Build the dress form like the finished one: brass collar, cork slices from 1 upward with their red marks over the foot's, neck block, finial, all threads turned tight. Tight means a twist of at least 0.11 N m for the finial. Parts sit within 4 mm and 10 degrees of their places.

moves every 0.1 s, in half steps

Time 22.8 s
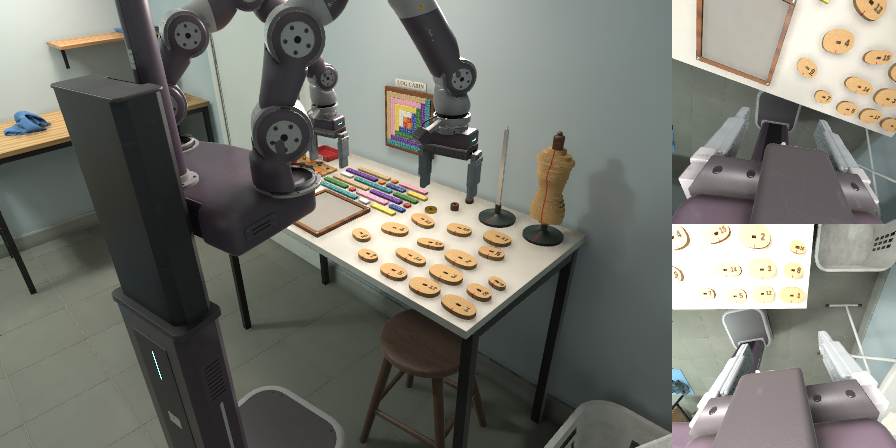C529 R550611479500600500578500437094e507499470 L486627564499600500578501437094e448514545

R497498500 L497498500
B500500497
B500501489
B501502479
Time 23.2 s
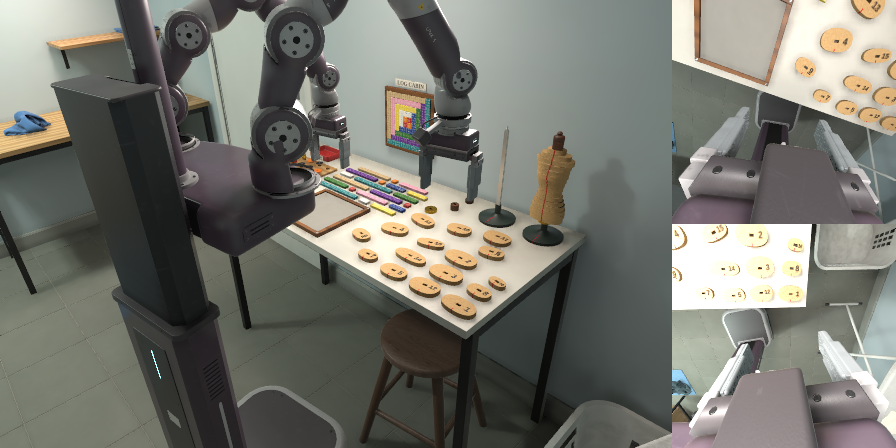C529 R550612476500600500576500436094e507499469 L488627562499600500576501436094e448514545

B502502468
B502502457
B502503448
B502504440
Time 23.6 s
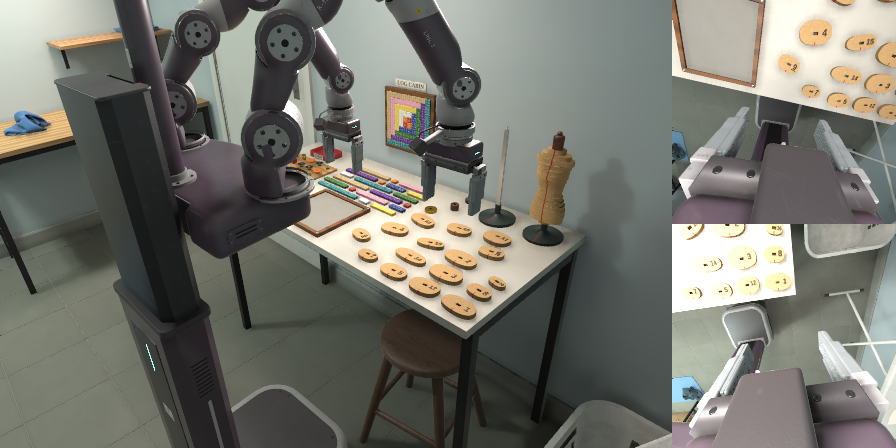C529 R548612461500600500567500426094e505499460 L498627555499600500567501426094e456514543

B502505433
B503505428
B503505423
B504505420
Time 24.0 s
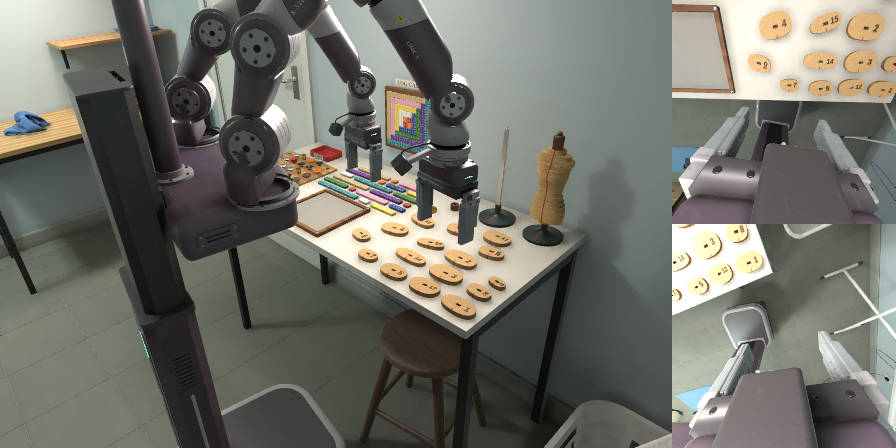C529 R541611440500600500552500415094e498499446 L509627541499600500552501415094e467514537

B503505419
B503505419
B503505421
B503505425
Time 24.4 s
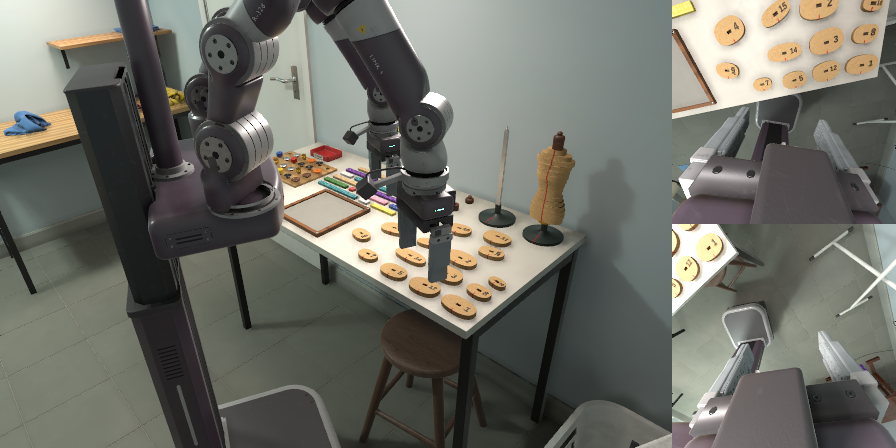C529 R525612413500600501527501404094e486499432 L522627519499600501528501404094e478514528

B503505429
B503505435
B503504442
B502503452
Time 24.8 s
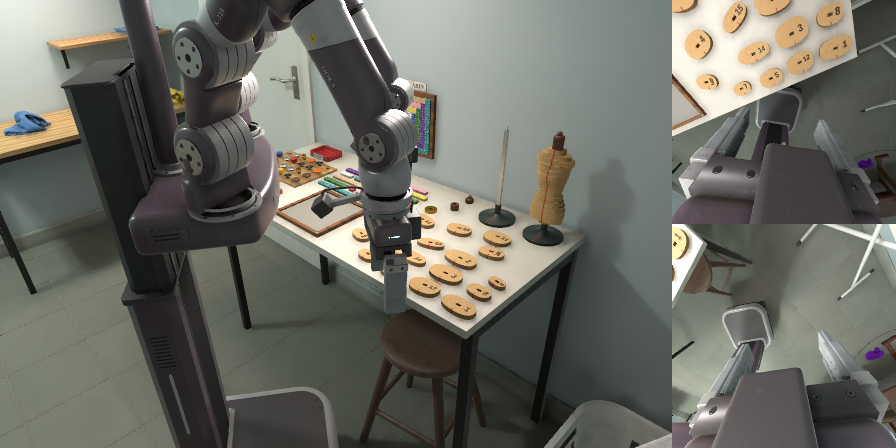C529 R512612399500600500511500401094e475499423 L526627504499600501511501401094e486514518

B501502461
B501502471
B501502482
B500501492
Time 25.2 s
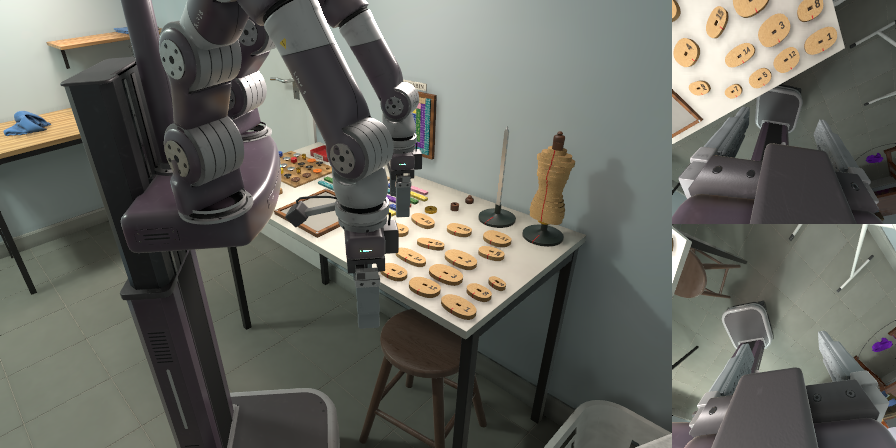C529 R503612392500600501502501400094e469499420 L527627495499600501502501400094e489514514

B500501493
B500502486
B501505475
B501507464
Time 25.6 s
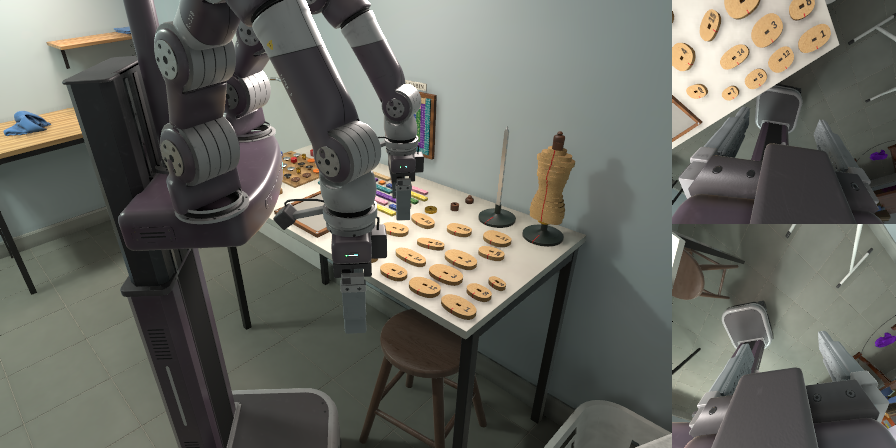C529 R499612390500600500498500400094e466499419 L528627492499600501498501400094e490514512

B502508454
B502510445
B502511437
B502512430
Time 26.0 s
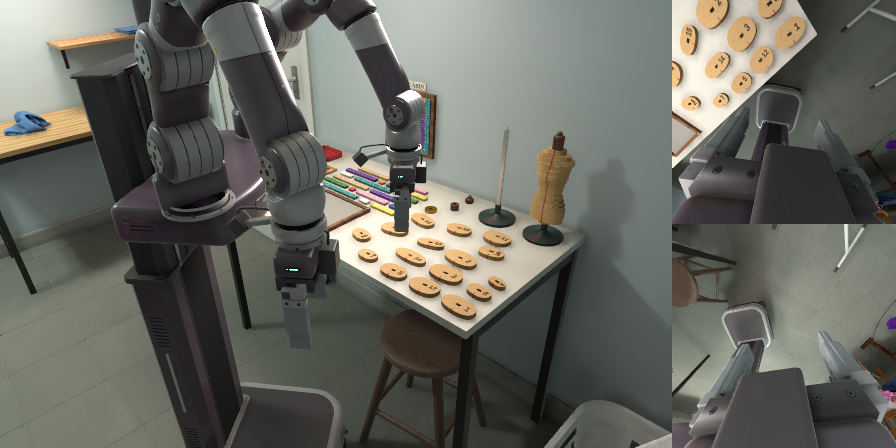C529 R483612384500600500482500402094e455499417 L528627480499600501482501402094e493514505

B503513426
B503514422
B503515420
B503515420
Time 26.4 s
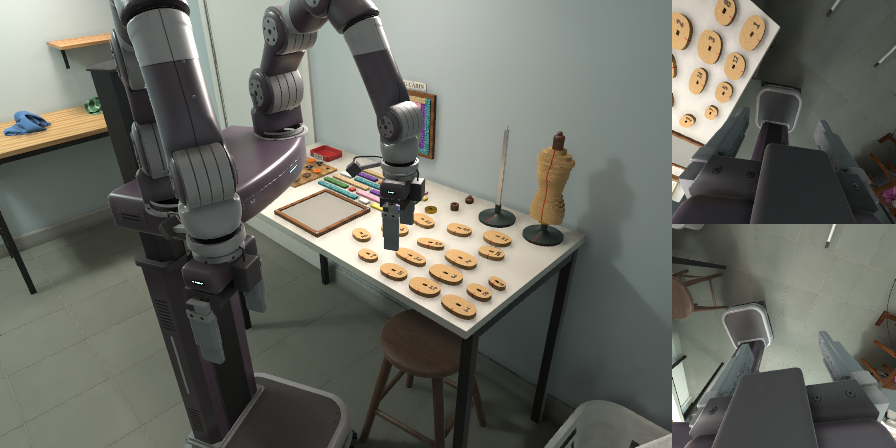C529 R459612379500600500460500408094e439499418 L524627462500600501460501408094e496514495

B503514421
B503513422
B502513427
B502512432
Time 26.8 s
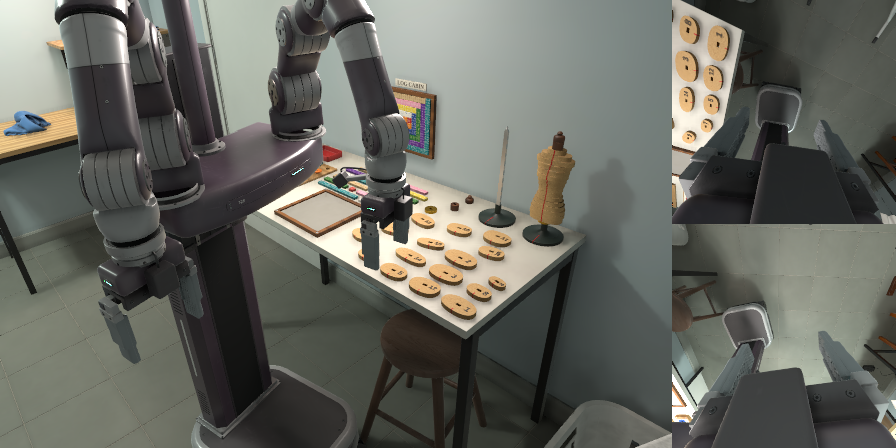C529 R431612380500600500438501422094e423499422 L515627444500600501438501422094e496514484

B502511439
B502510448
B501508456
B501506466
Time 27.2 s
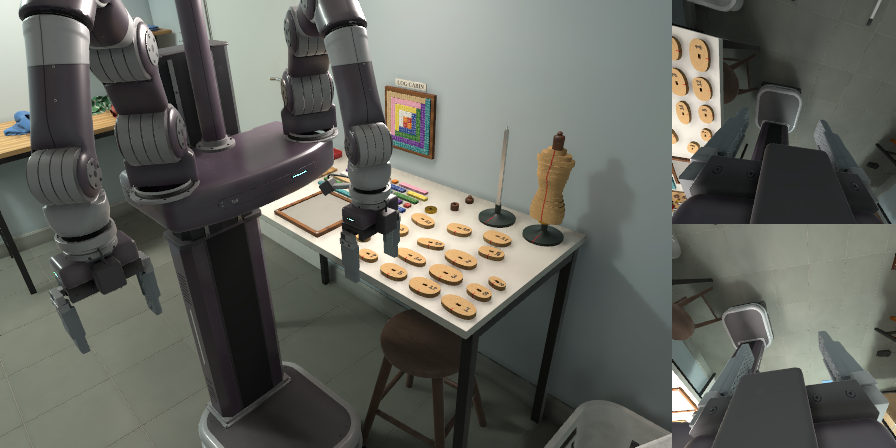C529 R415611384500600500427500432094e413499427 L508627436500600501427501432094e495514477

B501504476
B500502487
hold
hold
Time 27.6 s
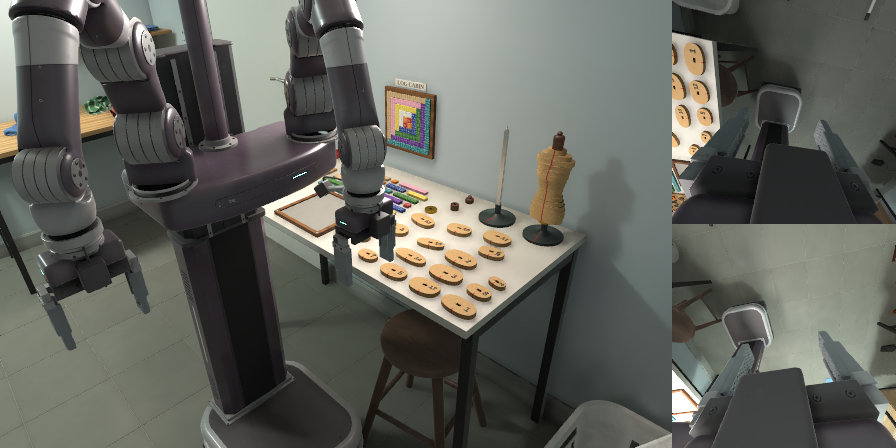C529 R411612385500600500425500434094e410499429 L506627433500600501425501434094e495514475

hold
hold
hold
R500508503e500510500 L500508503e500510500
R500524503e500526500 L500524503e500526500
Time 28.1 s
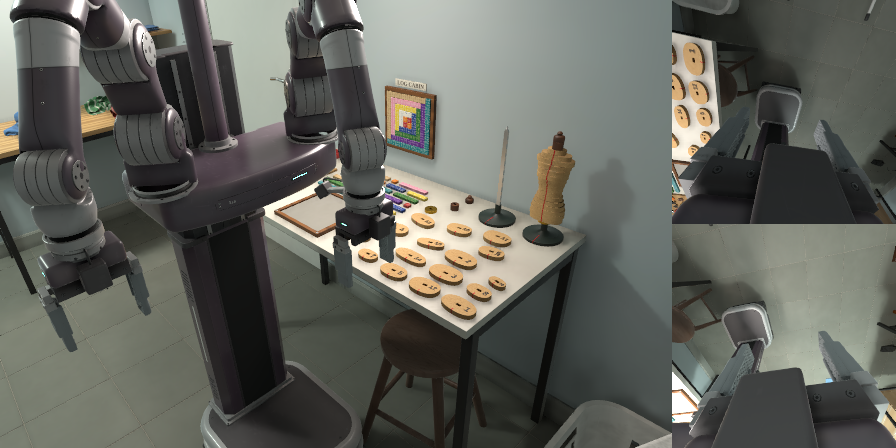C529 R411613385500600500425500434094e410500429 L506629434500600501425501434094e495515475

R500538503e500540497 L500540503e500542500
R500548503e501546494 L501548502e502548496
R500552503e499548493 L501552502e501548494
R500544503e500544497 L500544503e500544497
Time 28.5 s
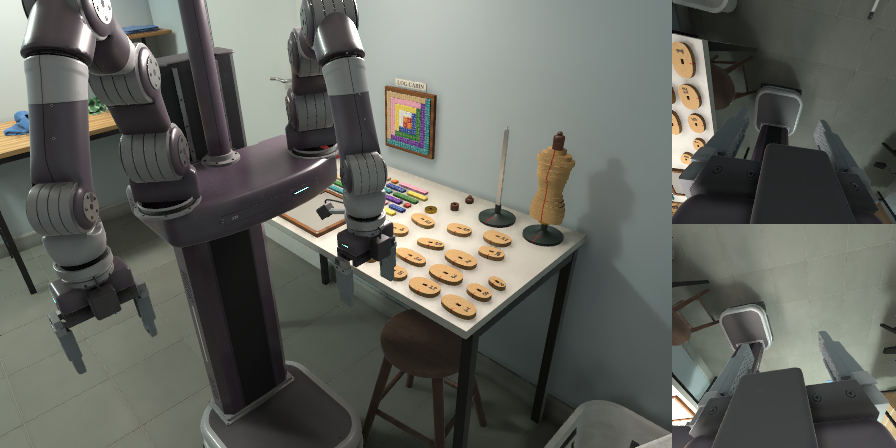C529 R411624385500600500425500434094e410510428 L506640433500600501425501434094e495525474

R501536504e501540502 L499538506e498540501
R501530504e501538504 L499532506e500536503
R500522503e501532507 L500522503e499530506
hold
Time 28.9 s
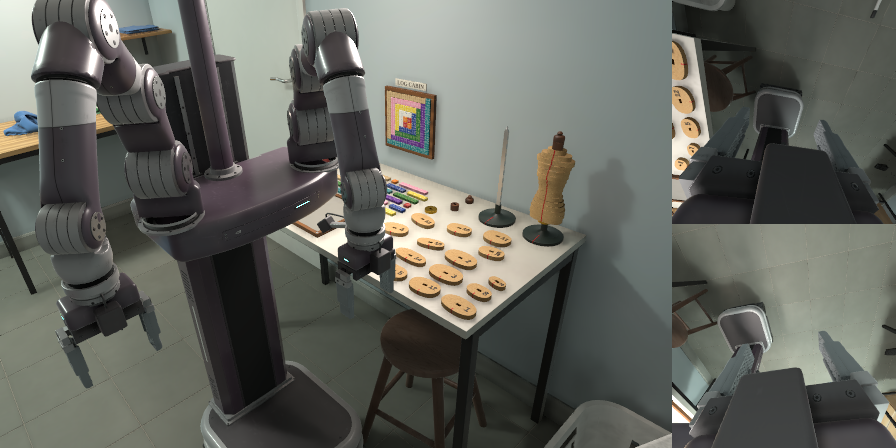C529 R411630385500600500425500434094e410517429 L506646434500600501425501434094e495532475

hold
hold
hold
hold
L510502525504492499500
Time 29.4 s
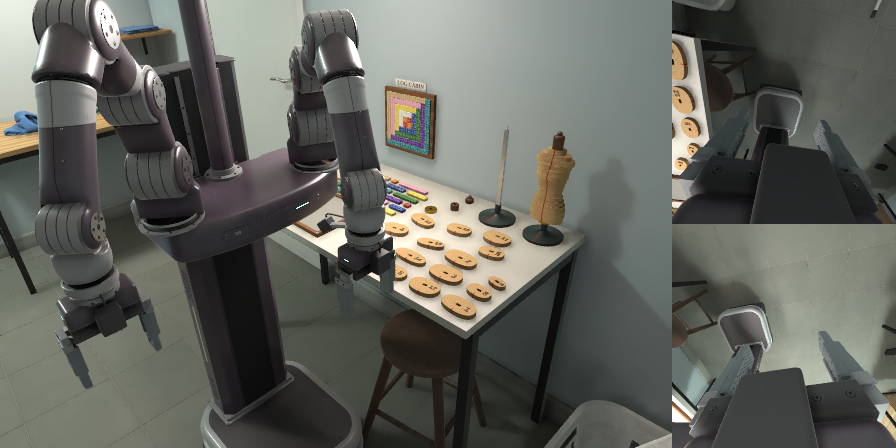C529 R411630385500600500425500434094e410518429 L506645433500600501425501434094e494533475

L522506554509480498500
L534512585515468496500
L544516610521458494460
L550516624525452493460
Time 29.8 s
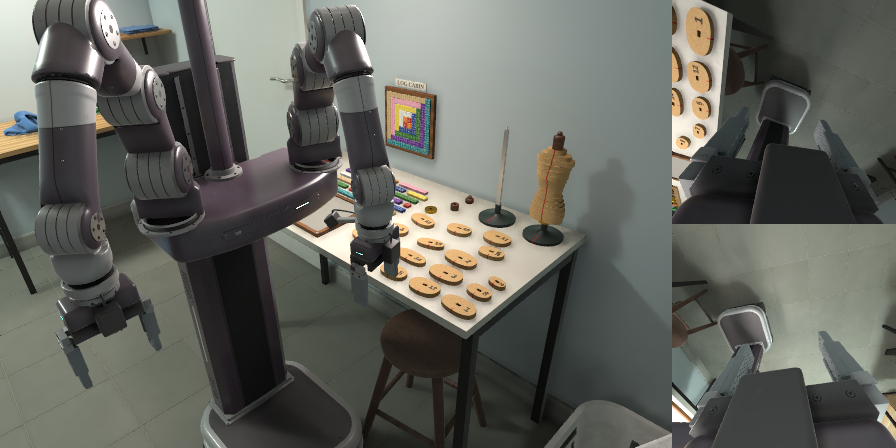C529 R411630385500600500425500434094e410518429 L511647446501600509437508422094e499531478

L551516628525450493462
L549516630527448492500
L548516631525446490500
L546516632525444490500
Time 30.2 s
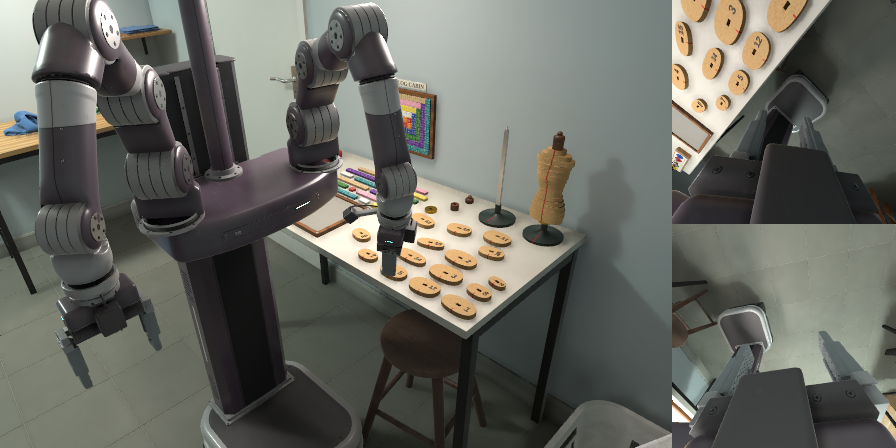C529 R411630385500600500425500434094e410518429 L522651477498596529475527407048e508532484

L545516630525442490500
L543516632526440487500
L544516629524442486500
L544516629524440486500
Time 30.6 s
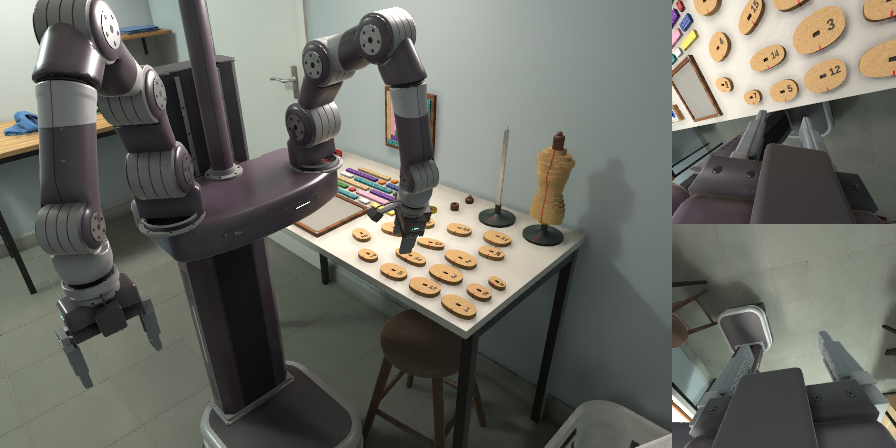C529 R411630385500600500425500434094e410518429 L529655501490591541513542410048e522536492

L542514627523440484500
L542516627522440483500
R500498503 L544518626522440480500
L545518628524440476500
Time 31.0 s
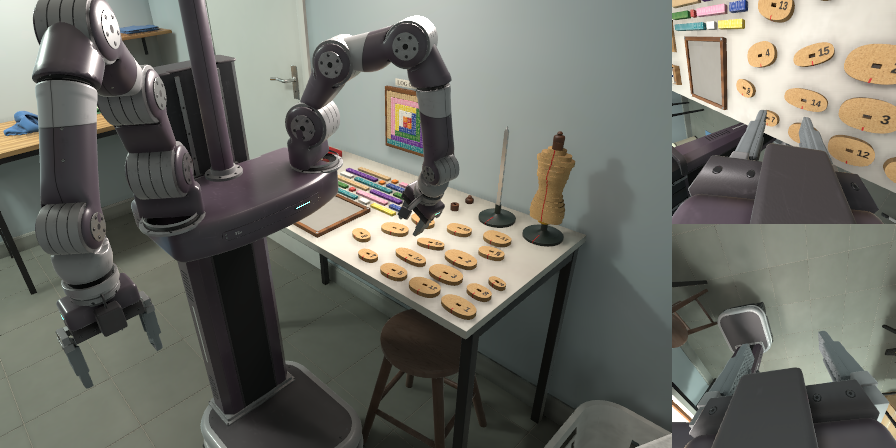C529 R411630386500600500425500434094e410518429 L539659531478585548558551437048e536542508

L544518626524444473500
L544520626524446473500
R498498501 L545520625525448470500
L547520626525450467500
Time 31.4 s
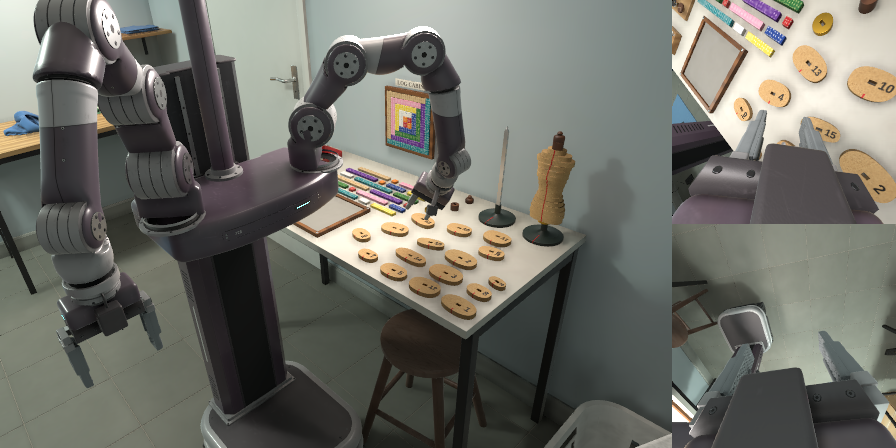C529 R412630386500600500425500434094e410518429 L548664557472581552586545475048e543550527

L547522626525454464500
L548524625527456463500
L547524621527460463500
L543524612524464466500
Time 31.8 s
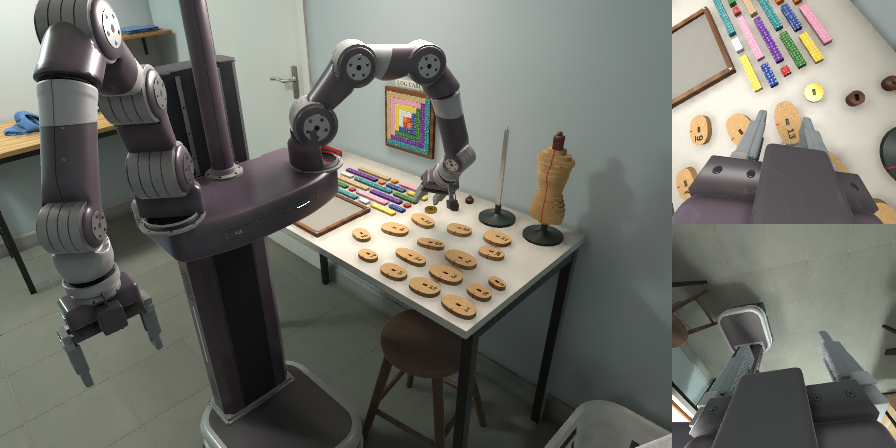C529 R412630386500600500425500434094e410518429 L557669583473578557596524513048e546560543

L537522598521472468500
L527516573516482475500
L519510546512488483500
L512506528508494488500
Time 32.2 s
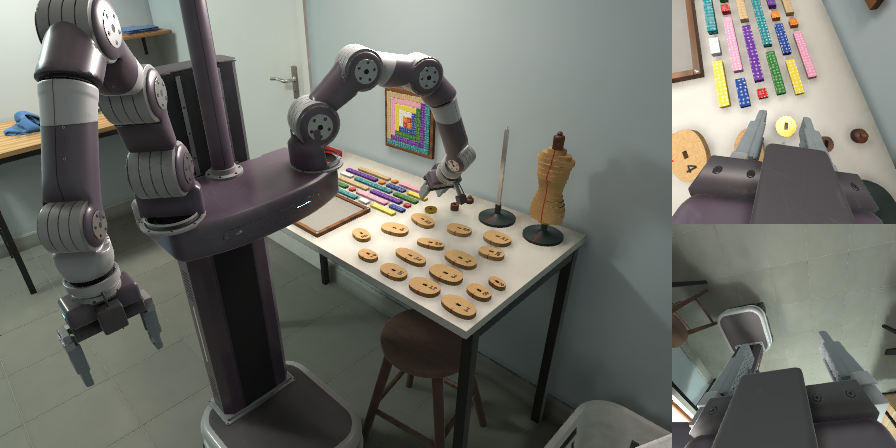C529 R412630386500600500425500434094e410518429 L563673599476575562595505531048e546568552

L506504518505496493500
Re498500501 L504502512502498496500e506502508
L503500508
L500500503502500499500
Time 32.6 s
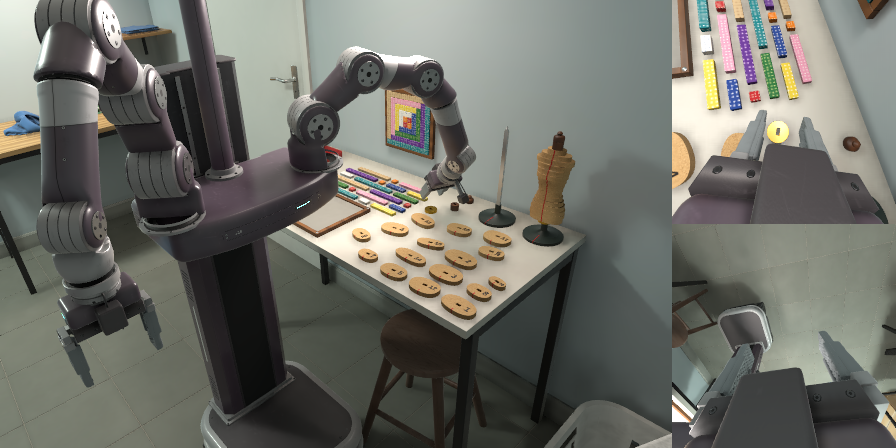C529 R412630386500600500425500434094e410518429 L564674602478574563594501533048e547570553

hold
hold
hold
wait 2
L498496501
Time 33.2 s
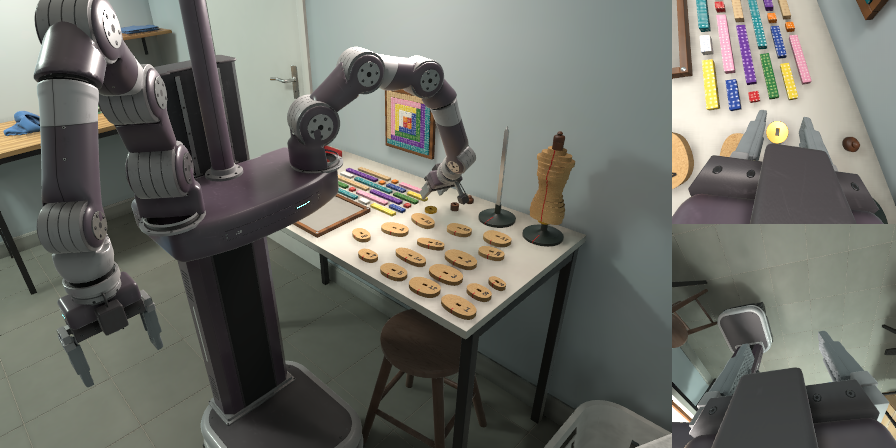C529 R412630386500600500425500434094e410518429 L564674602478574563595500533048e547570553

hold
hold
hold
L495516497499496498500
L493532495499492498500
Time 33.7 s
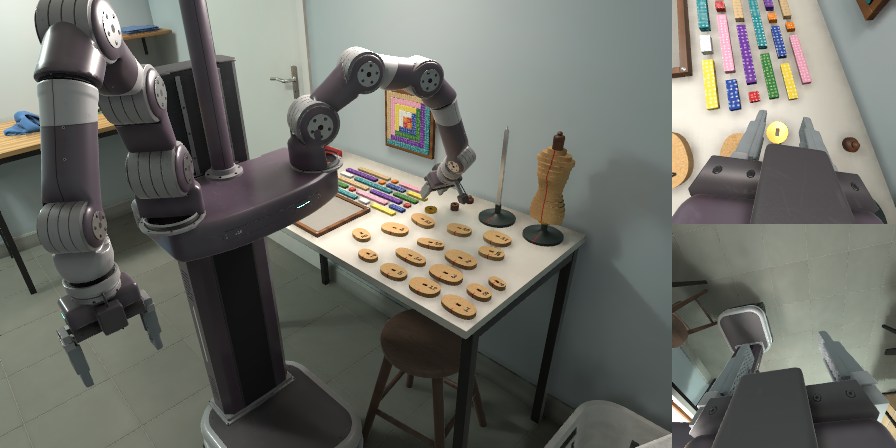C529 R412630386500600500425500434094e410518429 L564674602478574563594500533048e547571553

L495540497
L496538498500496500500
L496532498
L497522500
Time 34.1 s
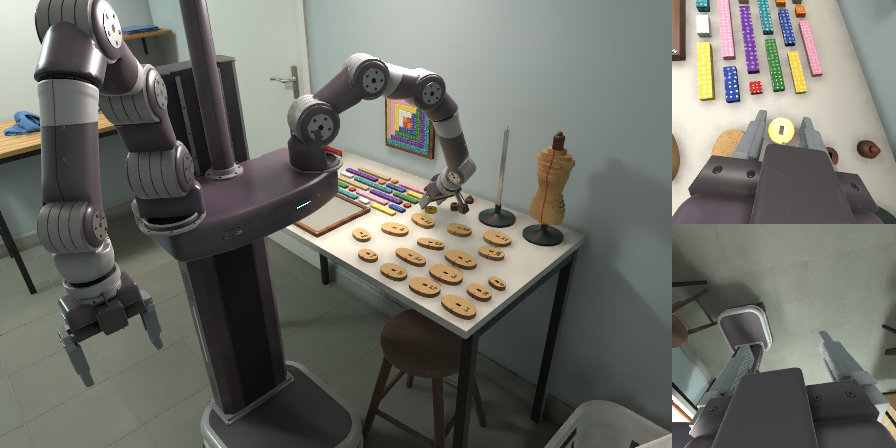C529 R412630386500600500425500434094e410518429 L563683602475574562593500537048e548578554

L498512501
L498506501
L499502498
L499500498
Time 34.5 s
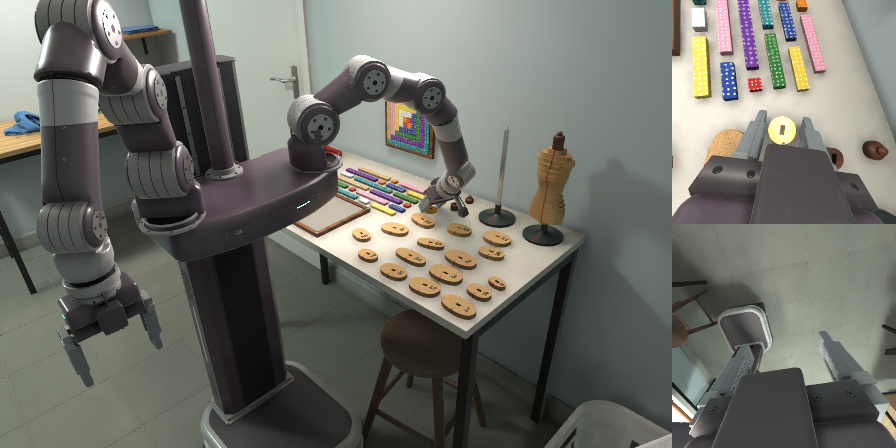C529 R412630386500600500425500434094e410518429 L563686601475574562593500537048e549580554

hold
L498498501500500500481
hold
hold
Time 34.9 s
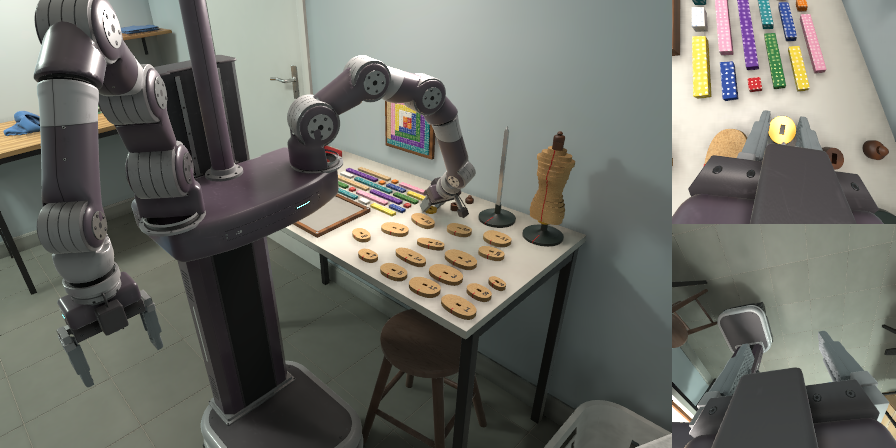C529 R412630386500600500425500434094e410518429 L563686602475574562593500537039e549580554

hold
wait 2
L497476500
L499448498499502498500
L509416498495510497500
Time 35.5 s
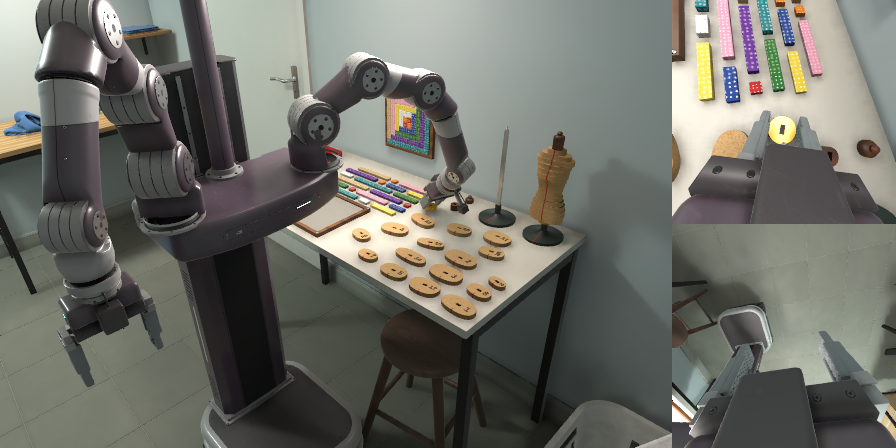C529 R412630386500600500425500434094e410518429 L563681601476575562593500536039e548575554

L520396499488522494500
L540386496478548489500
L559386491469572484500
L568388487471584480500
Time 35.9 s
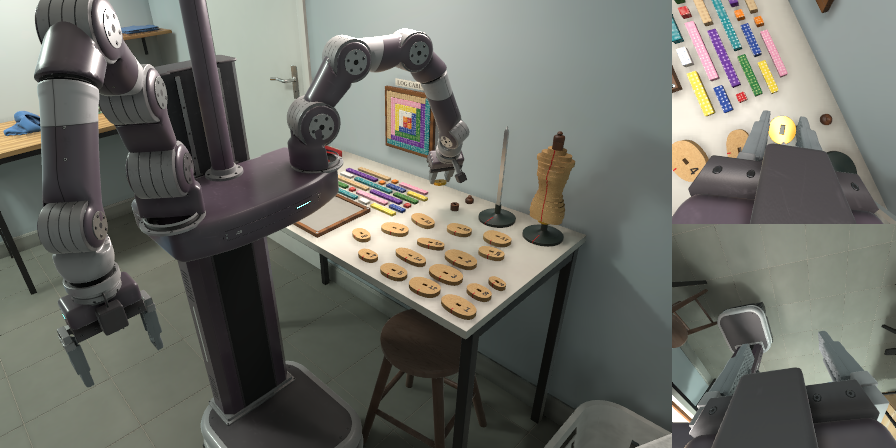C529 R412630386500600500425500434094e410518429 L570662601496583556599496512039e538550554

L572386484476590476500
L571388480483594475500
L571390480490598475500
L567394478499598476500
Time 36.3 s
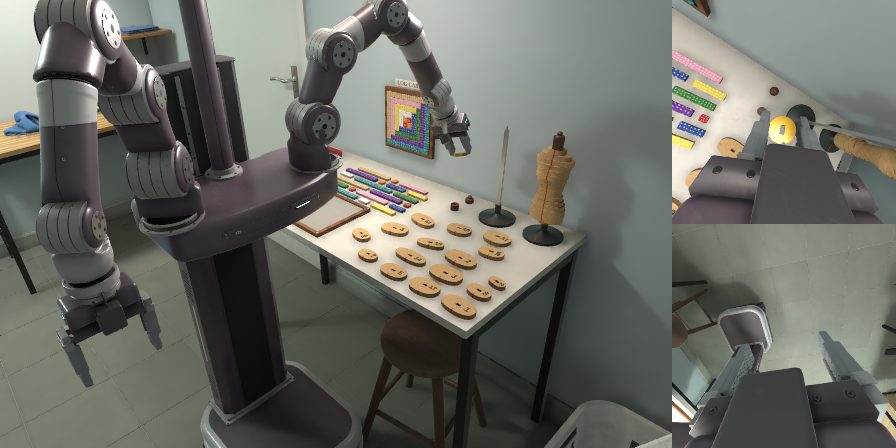C529 R411630386500600500425500434094e410518429 L585638597541586530584478450039e525531558

L561396474504598476500
L553400471509596475500
L548406470513596477500
L545416470518598478500
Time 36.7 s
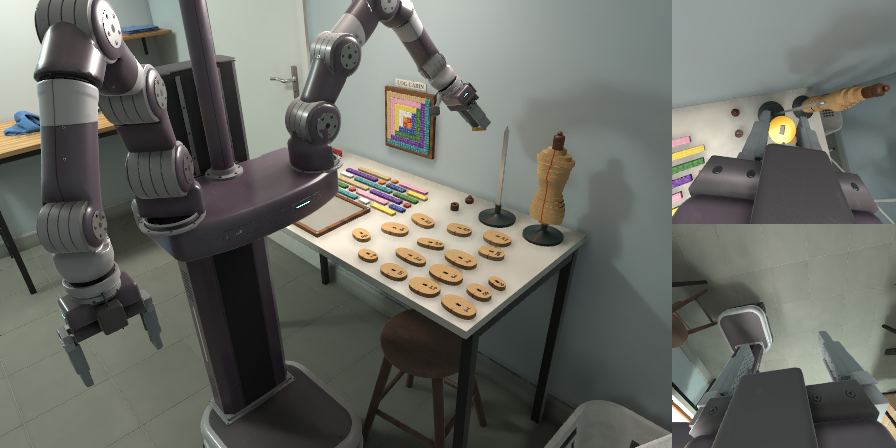C529 R412630386500600500425500434094e410518429 L598618592564577495527471408039e521526562

L544430468519598479500
L542450466521594481500
L541466465522592483500
L535480467520582487500
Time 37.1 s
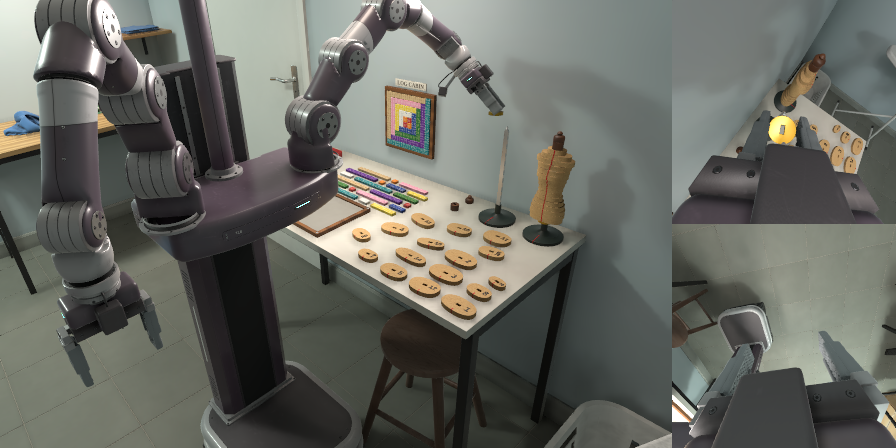C529 R412630386500600500425500434094e410518429 L608604584555572458450488414039e528534568

L529488472517568489500
L519494479511546491500
L510496487506528495500
L502496493503514498500
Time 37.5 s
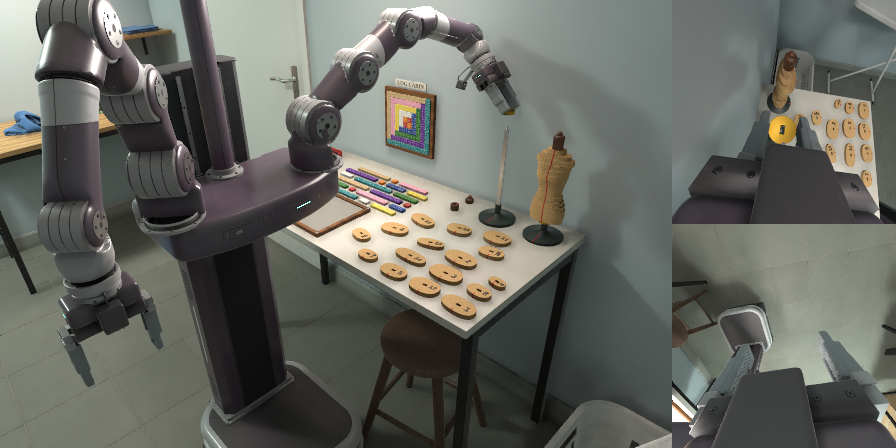C529 R412630386500600500425500434094e410518429 L613603580542574447423498436039e536544570

L500496497502508499500
hold
L500498497500502500500
L499498498502502499500
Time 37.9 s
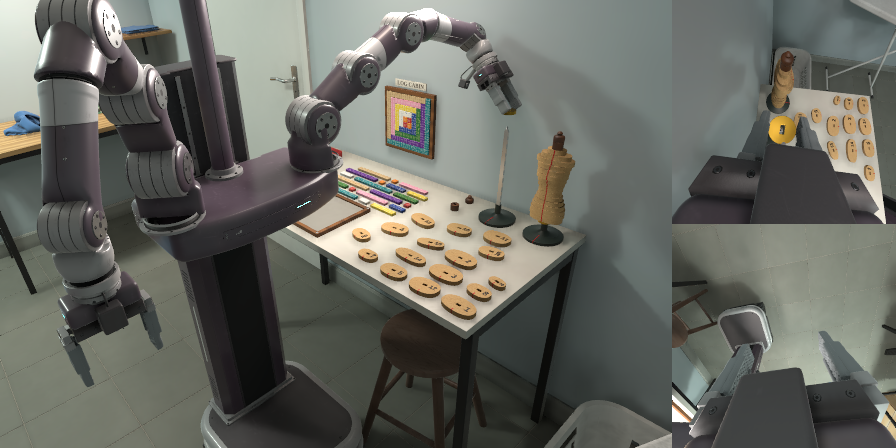C529 R412630386500600500425500434094e410518429 L614603579539575446419499441039e537546571

hold
L497496500
hold
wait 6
L496502498
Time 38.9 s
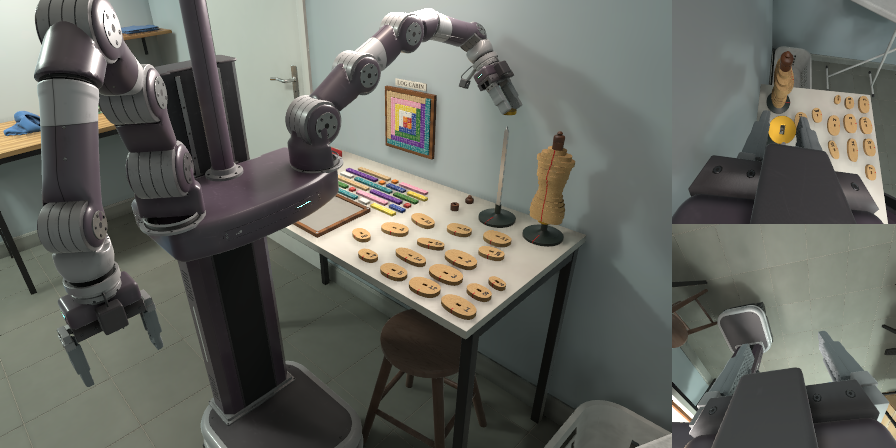C529 R412630386500600500425500434094e410518429 L614603579539575446419500442039e537546571

L495508497
L495512497
L495512497
L496512498
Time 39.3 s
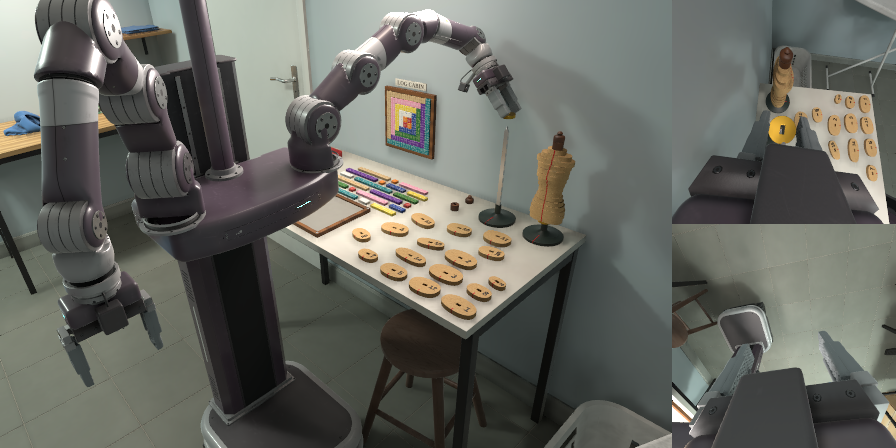C529 R412630386500600500425500434094e410518429 L613606579539575446419500442039e537546570

L496510498500498500500
L496512498
L497510500
L497510500
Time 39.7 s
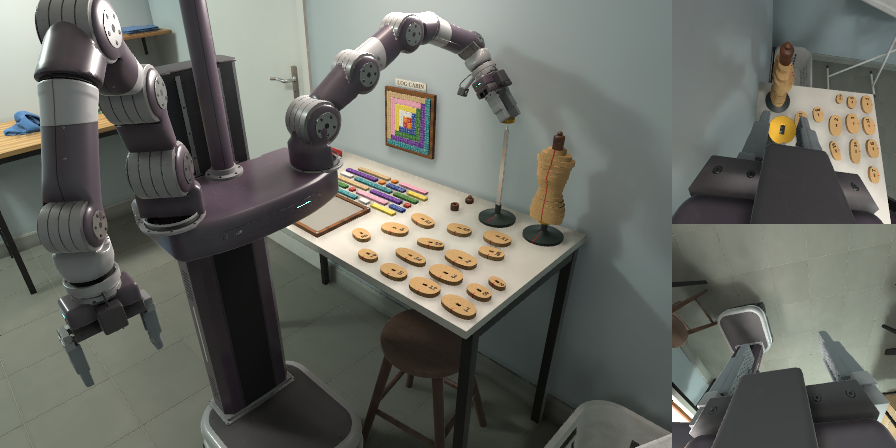C529 R412630386500600500425500434094e410518429 L613609579539575446419499441039e537546571

L497510500
L497512500
L497510500
L497508500
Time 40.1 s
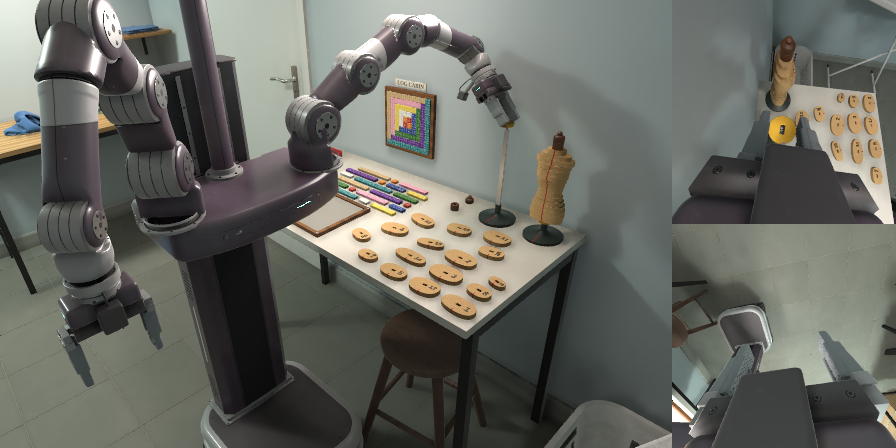C529 R412630386500600500425500434094e410518429 L613612579539575446419500441039e537547571

L497506500
hold
hold
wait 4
L498496497
